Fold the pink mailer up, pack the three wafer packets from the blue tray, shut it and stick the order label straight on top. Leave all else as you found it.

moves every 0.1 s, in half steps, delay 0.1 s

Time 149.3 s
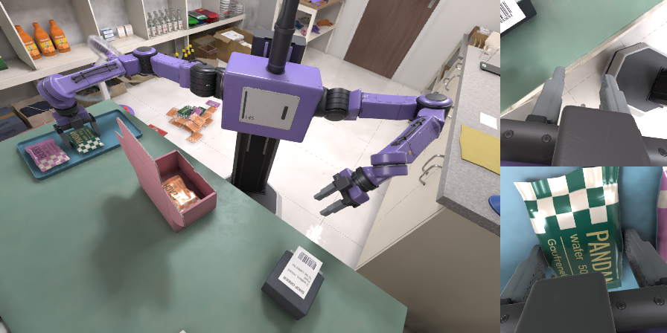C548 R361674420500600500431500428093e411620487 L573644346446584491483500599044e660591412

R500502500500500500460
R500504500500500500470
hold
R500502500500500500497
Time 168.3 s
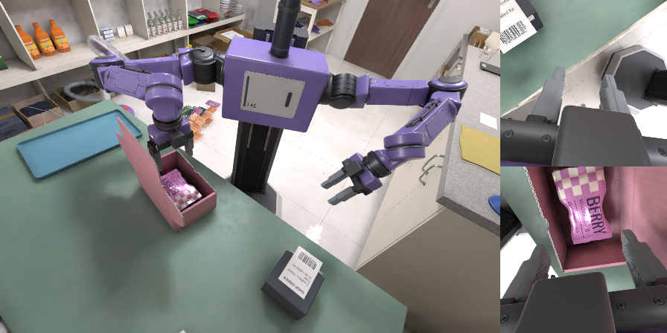C548 R463630367500600500428500431087e405599423 L573627346446584491483500599044e660574412

R500446500e500446500 L500446502e500446500
R500446500e500446500 L500446500e500446500
R500448500e500446500 L500448500e500446500
R500448500e500448500 L500448500e500446500
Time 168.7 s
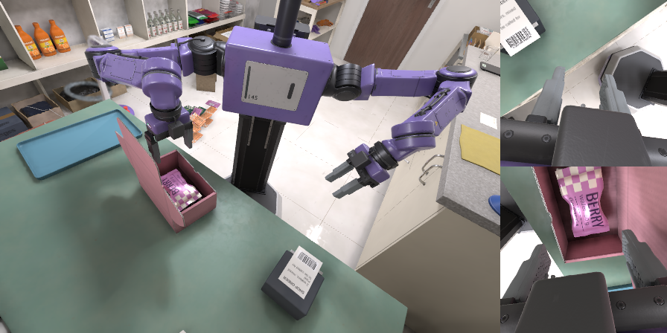C548 R463622367500600500428500431087e405590423 L573619346446584491483500599044e660566412

R500454500e500450502 L500456500e500448498
R500466500e500460502 L500466500e500458498
L500482500
hold
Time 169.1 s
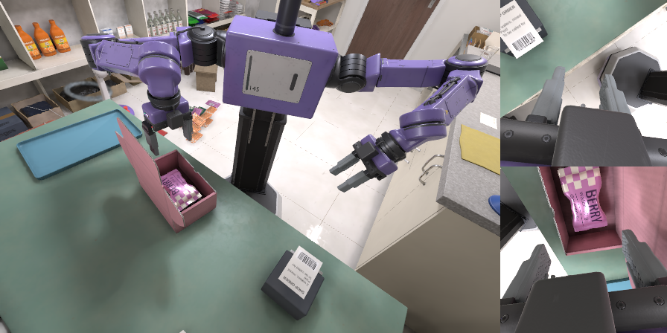C548 R463615367500600500428500431087e405584423 L573612346446584491483500599044e660559412

R500498500
hold
hold
R519500495498484498500
R536502488498468498500
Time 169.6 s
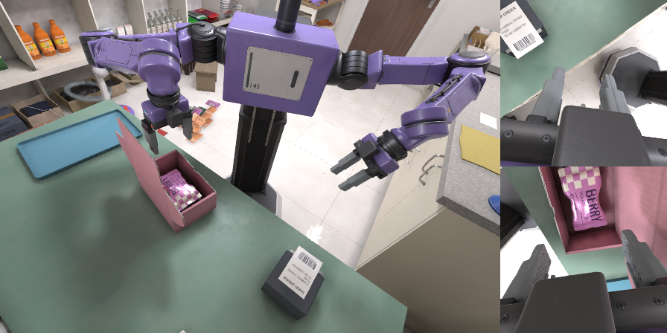C548 R463615367500600500428500431087e405584423 L573612346446584491483500599044e660558412

R554502480499454496500
R560504477499448496500
R563504476497448495500e533524443
R564504478497446495500
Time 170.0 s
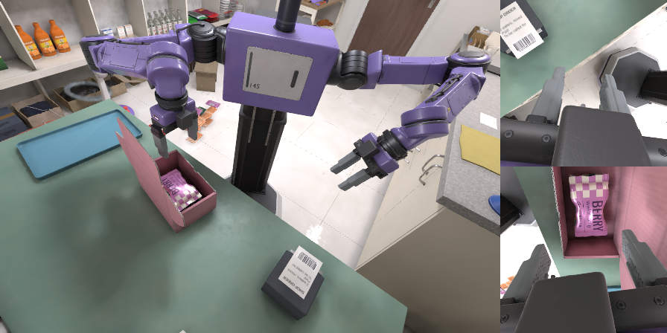C548 R469615365501600500442500419087e408585418 L573612346446584491483500599044e660558412

R564504480497446495500e533518448
R560504481497448495500e529510456
R545502485499462496500
hold
